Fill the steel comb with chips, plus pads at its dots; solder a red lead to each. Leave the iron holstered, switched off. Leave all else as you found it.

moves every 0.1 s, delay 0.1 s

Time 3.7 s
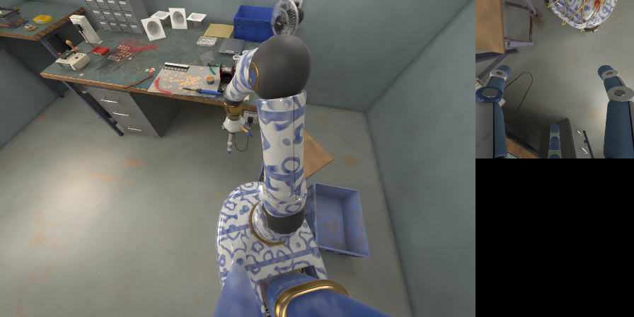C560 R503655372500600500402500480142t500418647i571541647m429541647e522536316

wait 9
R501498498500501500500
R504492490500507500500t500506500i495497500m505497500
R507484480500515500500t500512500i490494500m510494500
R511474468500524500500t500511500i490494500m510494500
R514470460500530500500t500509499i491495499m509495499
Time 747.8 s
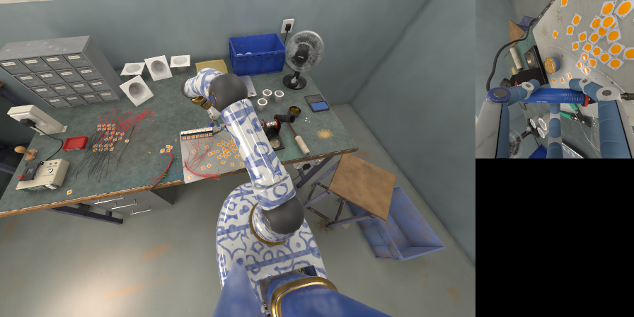C561 R494652382568572489446559560043t500464647i532516647m486508648e494568331

hold
hold
hold
hold
hold
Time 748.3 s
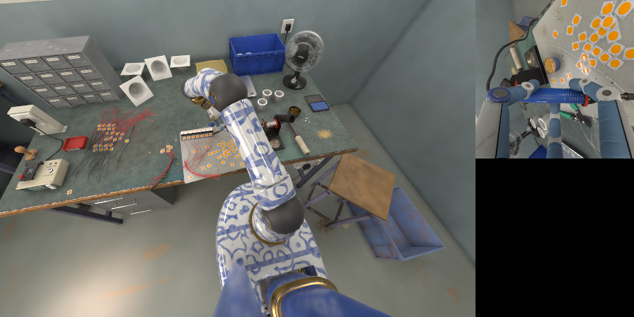C561 R494652382568572489446559560043t500464647i532516647m486508648e494568331

hold
hold
hold
hold
hold
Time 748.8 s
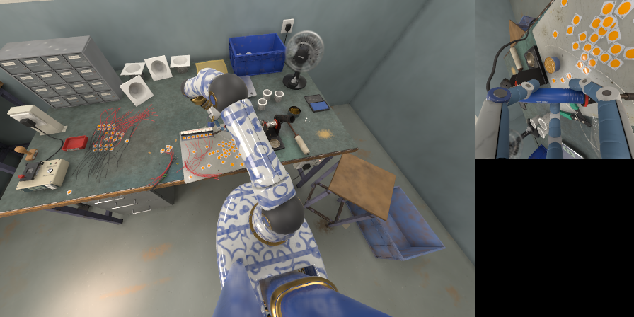C561 R494652382568572489446559560043t500464647i532516647m486508648e494568331

hold
hold
hold
hold
hold
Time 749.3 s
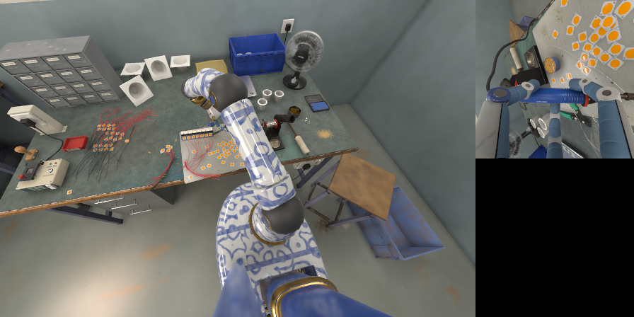C561 R494652382568572489446559560043t500464647i532516647m486508648e494568331

hold
hold
hold
hold
hold
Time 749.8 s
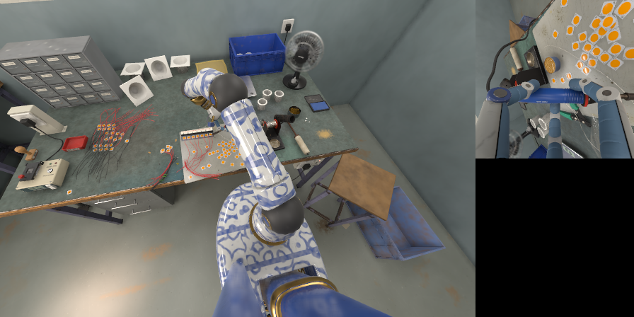C561 R494652382568572489446559560043t500464647i532516647m486508648e494568331

R500496500
R501493500
R504493501
R507494501
R506497501
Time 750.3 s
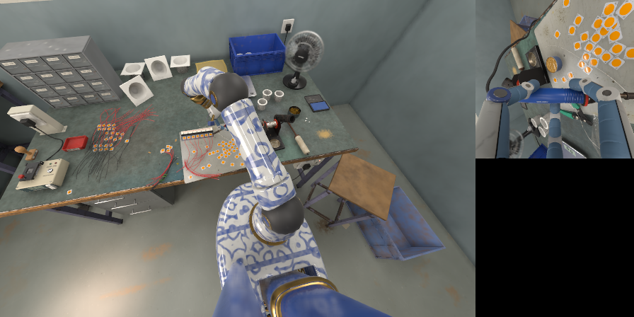C561 R495650383568572489446559560043t500464647i532516647m486509648e494567331

hold
hold
hold
hold
hold
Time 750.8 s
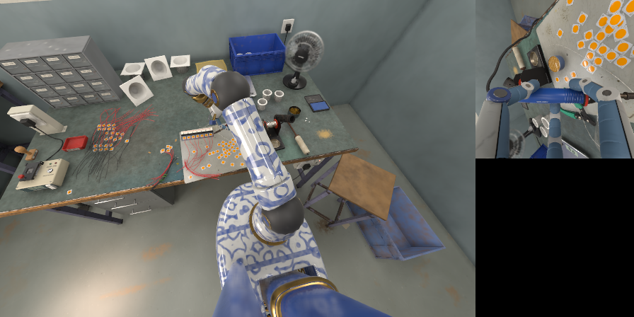C561 R496650383568572489446560560043t500464647i532516647m486509648e495566331

hold
hold
hold
R493493503502493495500
R485486507505485490500
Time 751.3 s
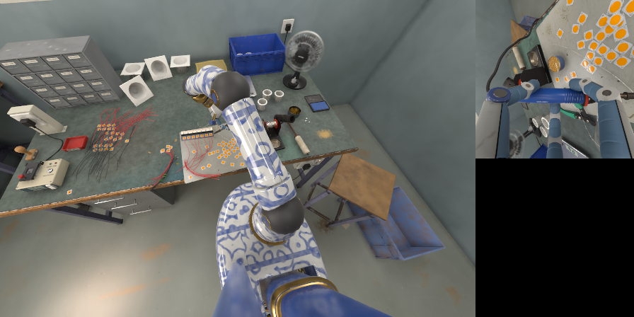C561 R496650383568572489446560560043t500464647i532516647m486509648e495566331

R475480509508477484500e476500484
R469478509510472480500
R464480507511470478500
R462483503511470478500
R463488500510471479500
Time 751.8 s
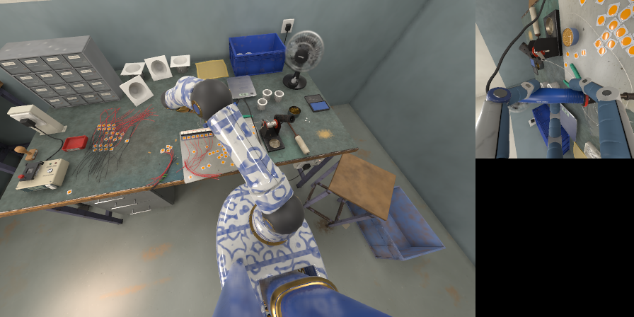C561 R484640388582550528443568546043t500464647i532516647m486509648e483567322

R464492497510472480500
R465496494509473481500
R467499491508475482500
R473501491507480486500
R481501493506485490500
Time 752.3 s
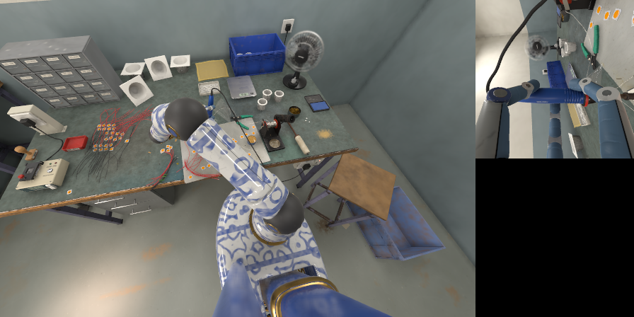C561 R465635388568514572451581532043t500464647i532516647m486509648e470569310

R490500496504491494500
hold
hold
hold
hold
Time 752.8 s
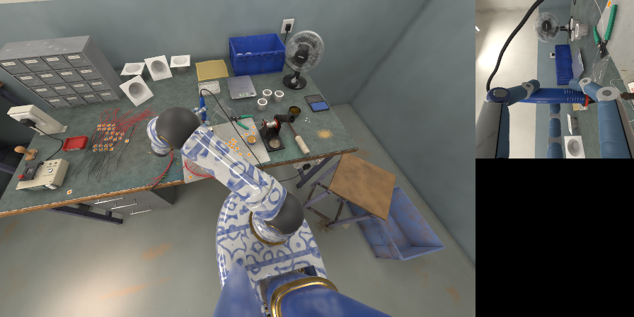C561 R460635386558503581454584530043t500464647i532516647m486509648e466571306

hold
hold
hold
R502503501
R503506502
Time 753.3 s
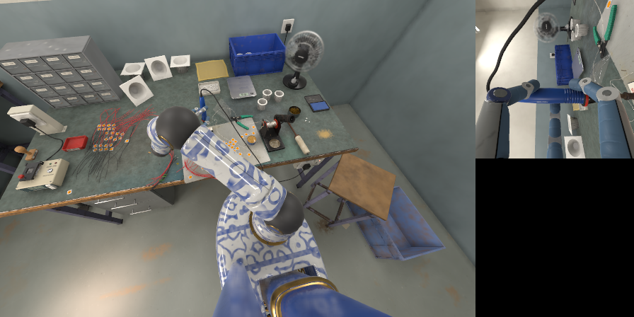C561 R460635386558503581454584530043t500464647i532516647m486509648e466571306

R503505502
R501502501
hold
hold
hold
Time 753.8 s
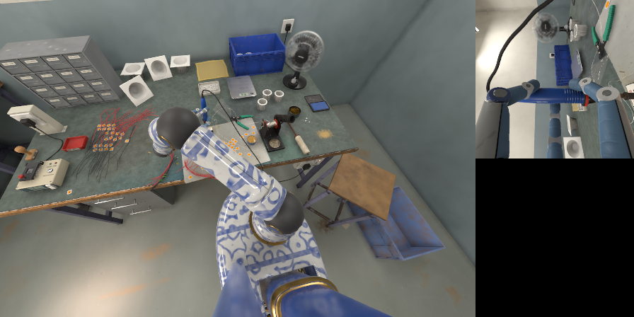C561 R461637387558503581454584530043t500464647i532516647m486509648e466572307

hold
hold
R500501500
R499502500
hold
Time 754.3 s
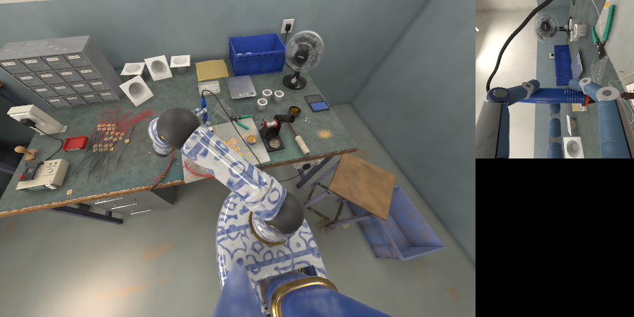C561 R461637387558503581454584530043t500464647i532516647m486509648e466572307

hold
hold
hold
hold
hold
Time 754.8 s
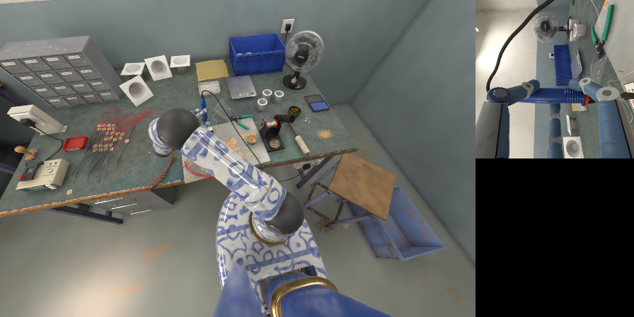C561 R460638387558503581454584530043t500464647i532516647m486509648e466572307

hold
R500500499
R500501499
hold
hold
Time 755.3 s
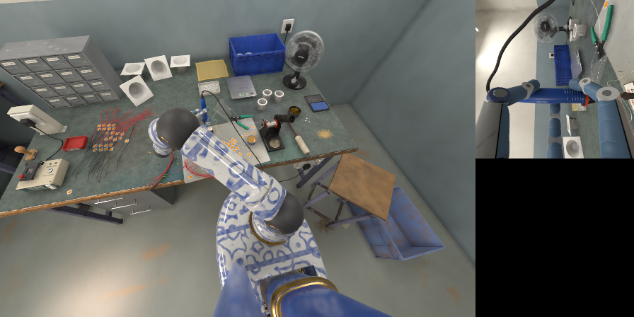C561 R460638387558503581454584530043t500464647i532516647m486509648e466572307

hold
hold
hold
hold
hold
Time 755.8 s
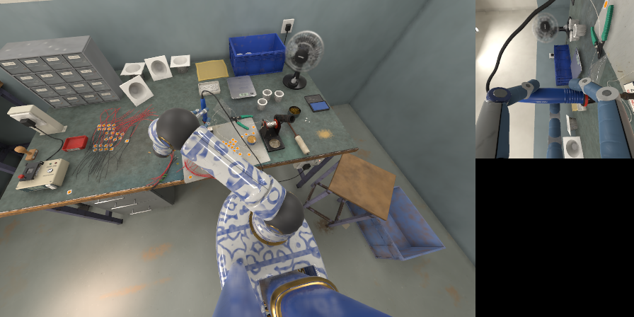C561 R460638387558503581454584530043t500464647i532516647m486508648e466572307

hold
R500501500
hold
R500501500
hold
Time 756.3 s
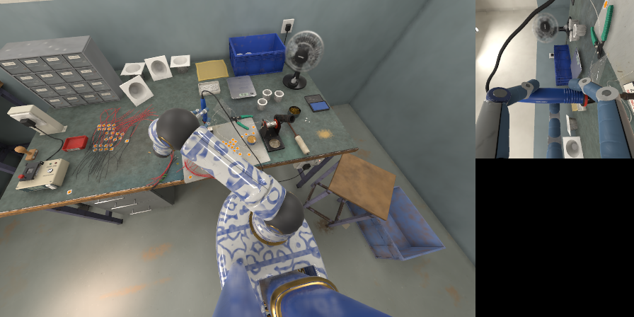C561 R460638387558503581454584530043t500463647i532515647m486508648e465573307

hold
hold
hold
hold
hold
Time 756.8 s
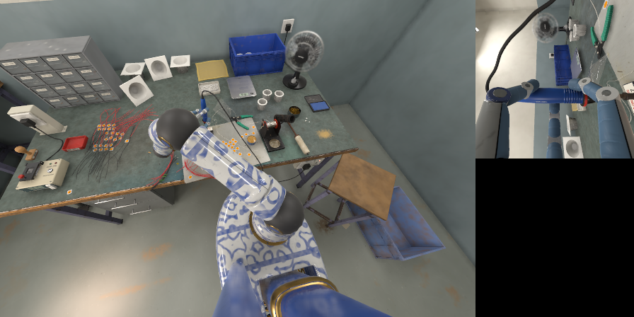C561 R460638387558503581454584530043t500463647i531515647m486508648e465573307

hold
hold
hold
hold
hold
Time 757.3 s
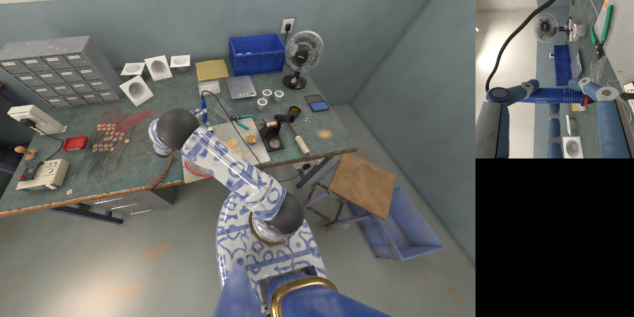C561 R460638387558503581454584530043t500463647i531515647m486508648e465573307

hold
hold
hold
hold
hold
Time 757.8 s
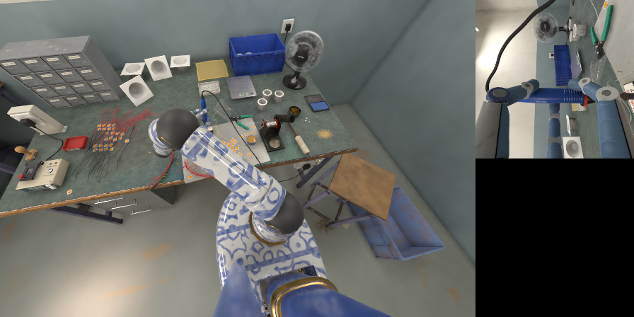C561 R460638387558503581454584530043t500463647i531515647m486508648e465573307

hold
hold
hold
hold
hold
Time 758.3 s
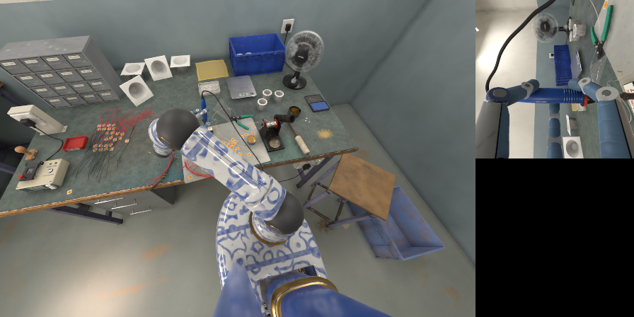C561 R460638387558503581454584530043t500463647i531515647m486508648e465573307

hold
hold
hold
hold
hold
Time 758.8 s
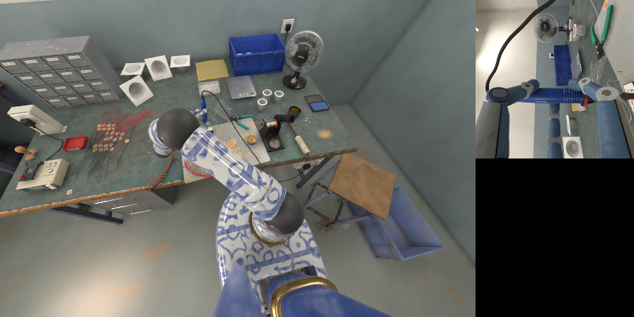C561 R460638387558503581454584530043t500463647i531515647m486508648e465573307

hold
hold
hold
hold
hold
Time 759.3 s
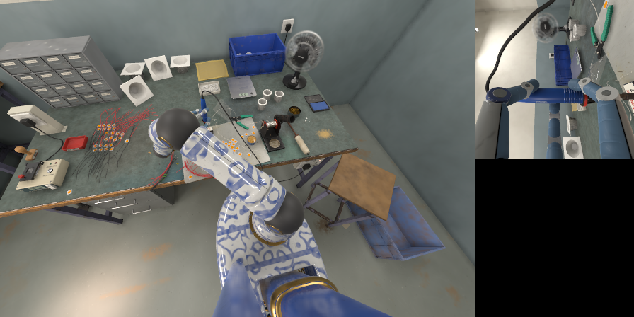C561 R460638387558503581454584530043t500463647i531515647m486508648e465573307

hold
hold
hold
hold
hold
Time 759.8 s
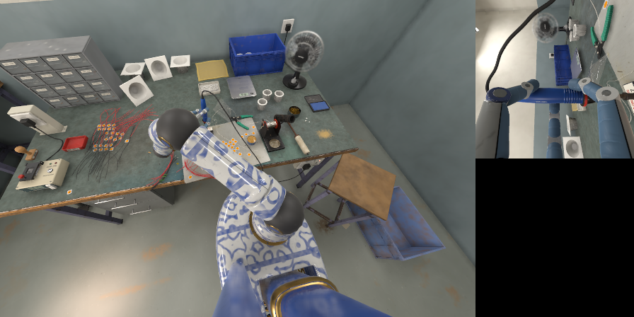C561 R460638387558503581454584530043t500463647i531515647m486508648e465573307

hold
hold
R500497500
R501493500
R506493501
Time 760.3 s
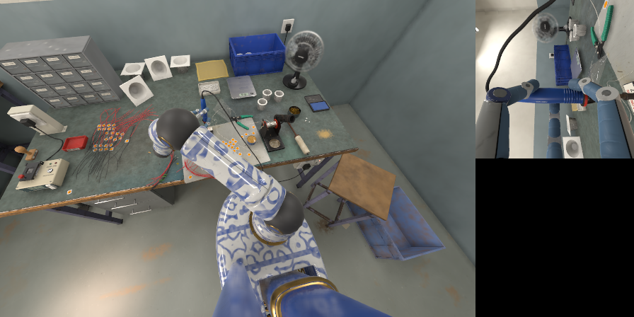C561 R460638387558503581454584529043t500464647i532515647m486508648e466572307

R512495502
R516499503
R516500503
R511501502
hold
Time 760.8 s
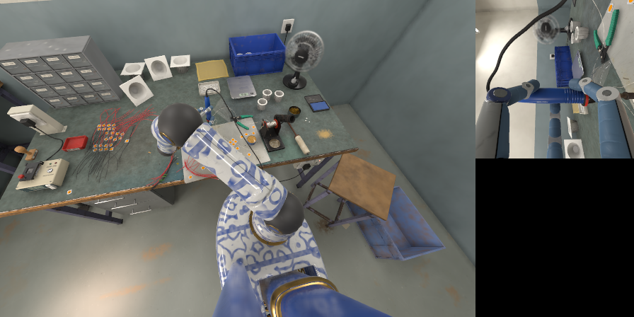C561 R465636387558503582454584529043t500464647i532516647m486509648e468569307

hold
hold
hold
hold
hold
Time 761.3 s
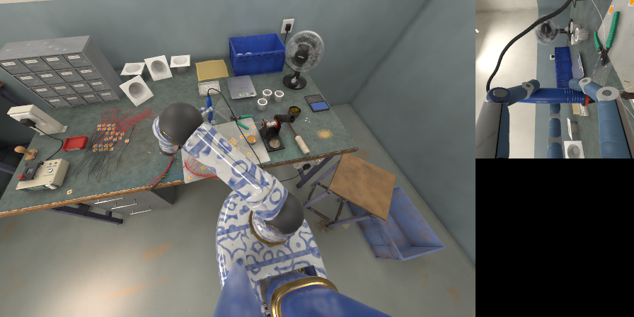C561 R467637388558503581454584530043t500464647i532516647m486509648e468569308

hold
hold
hold
hold
hold
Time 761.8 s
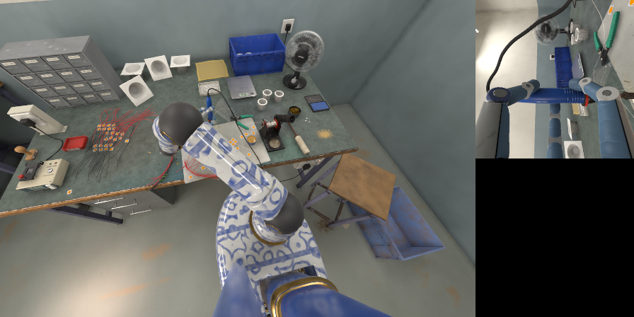C561 R467637388558503581454584529043t500464647i532516647m486509648e468569308

hold
hold
hold
hold
hold
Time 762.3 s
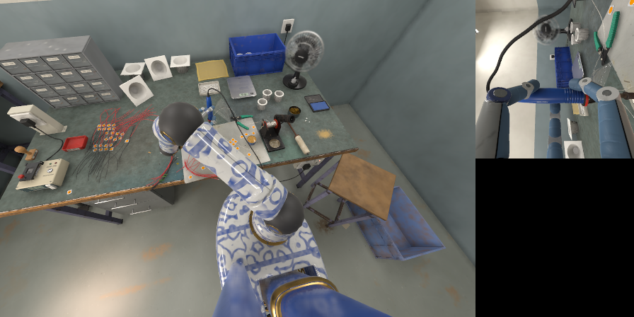C561 R467637388558503581454584529043t500464647i532516647m486509648e468569308

R500502500
R500503500
R500503500
hold
hold
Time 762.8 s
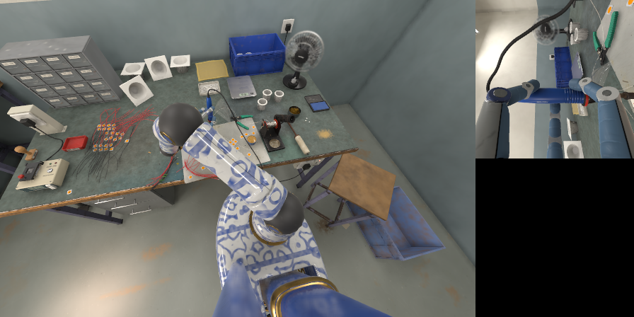C561 R467638388558503581454584530043t500464647i532516647m486509648e468570308

hold
hold
hold
R499499499
hold
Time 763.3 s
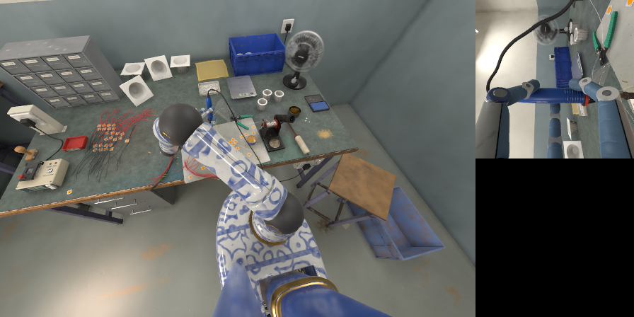C561 R467638388558503581454584529043t500464647i532516647m486509648e468570308

hold
R500500500
hold
hold
hold
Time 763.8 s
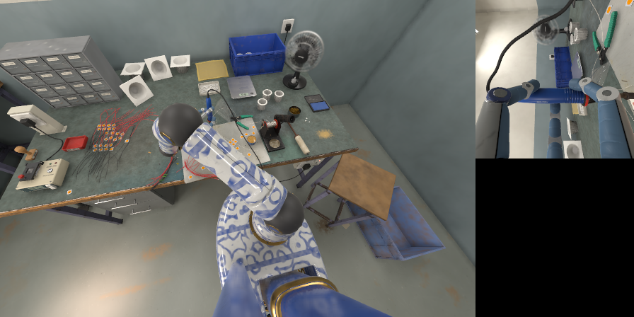C561 R466638387558503581454584529043t500464647i532516647m486509648e468570308

R500496500
R500493500
R500494500
hold
hold
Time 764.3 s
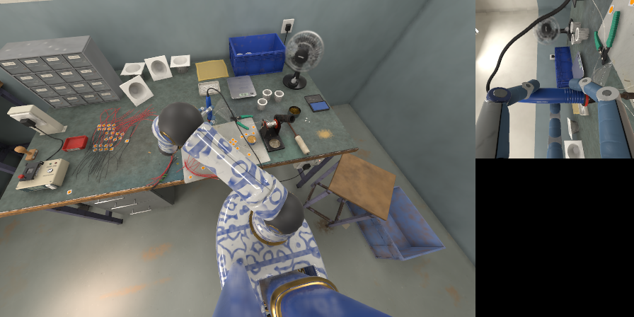C561 R466636387558503581454584529043t500464647i532516647m486509648e468568307

R505499502498505504500
R511499505495511508500
R518498507493518512500e515495516
R523498507493523515500
R526500506492526518500
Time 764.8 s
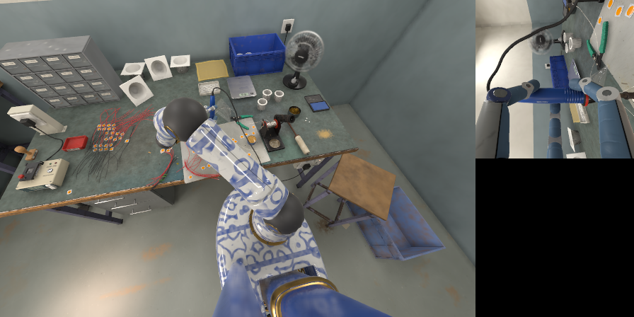C561 R471636389568514572450581532043t500464647i532516647m486509648e472567311

R527504504491527519500
R528509500490528520500
R528513497490529521500
R527516493489530522500
R525519490489529521500
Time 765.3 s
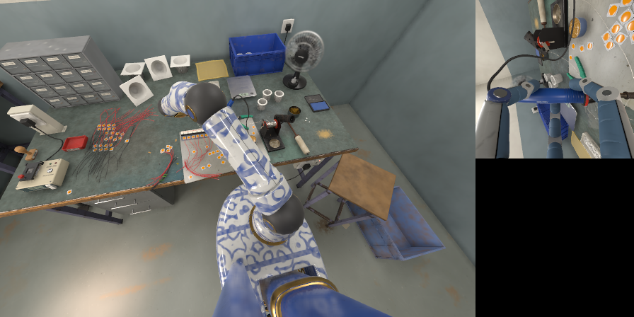C561 R484639389583545533444570545043t500464647i532516647m486509648e482567322

R520519489491525518500
R514516490493520514500
R507509494496511508500
R503503498
hold
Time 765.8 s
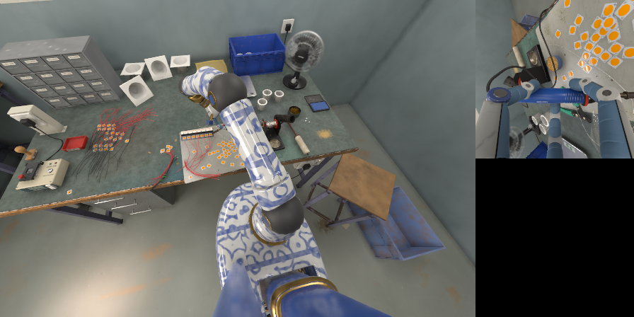C561 R493649383568572490446560559043t500464647i532516647m486509648e493567331

R500499500500500500500
hold
hold
hold
R493501498
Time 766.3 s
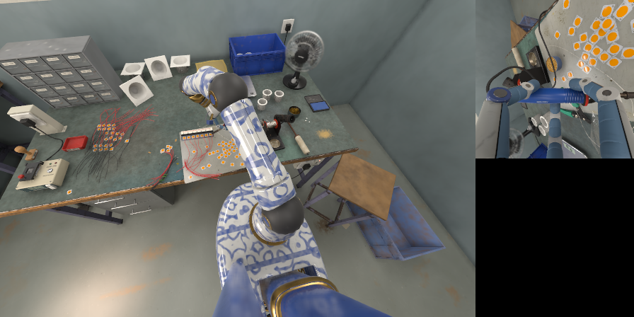C561 R493649383568572489446560559043t500464647i532516647m486509648e494567331

R487502497
R489502497
hold
R500500500
hold
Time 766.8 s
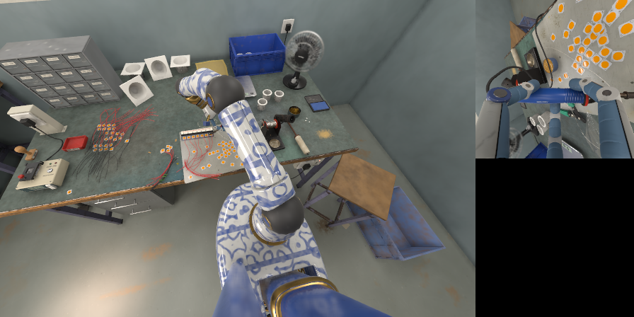C561 R490650382568572489446560559043t500464647i532516647m486509648e492569331

hold
hold
hold
hold
hold
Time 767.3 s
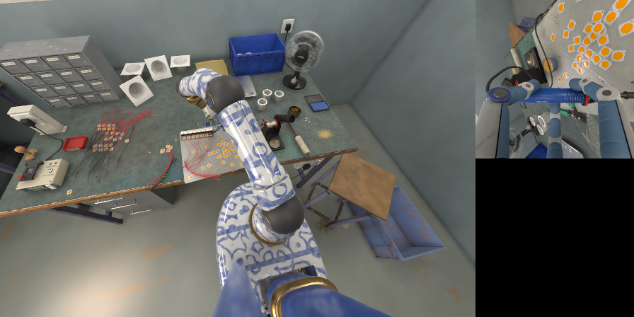C561 R490650382568572489446560559043t500464647i532516647m486509648e492569331

R495493504502493495500
R489487508505486489500
R481482509508478484500
R477479510510472480500
R473480508511469479500
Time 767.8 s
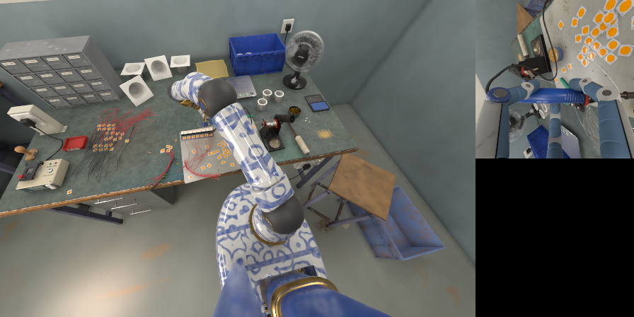C561 R487647384576566502445562555043t500464647i532516647m486509648e486569327

R471483505511470478500e475500476
R470488501510471479500
R470492498510472480500
R472496494509473481500
R474500492508475482500
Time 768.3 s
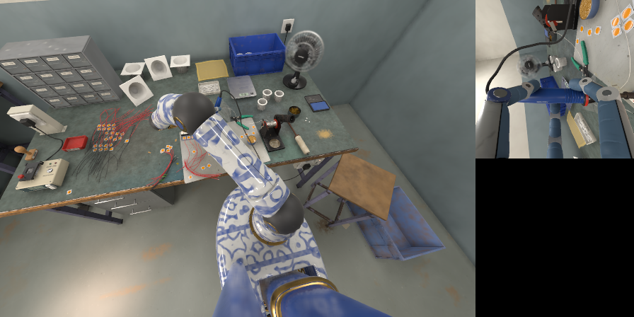C561 R473637389579531552446575538043t500464647i532516647m486509648e473569314

R480501493507479485500
R485501494506485490500
R492500496504492495500
R497500498501497498500
hold
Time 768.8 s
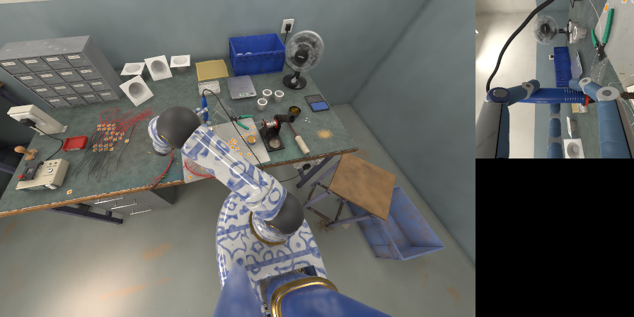C561 R461636386559504581454584530043t500464647i532516647m486509648e466571307

hold
hold
hold
hold
hold
